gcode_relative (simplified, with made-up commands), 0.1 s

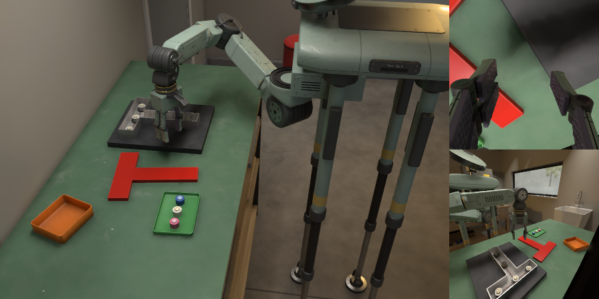R 587 103 101, 0 0 -100, -53 -85 0, 56. Base. Camera 217 1263 943, 13 -78 -61, -99 -16 -1

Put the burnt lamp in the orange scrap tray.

G91 G1 X4.9 Y-9.7 Z-0.2 A-0.2 B-0.1 C-4.1 S52.8
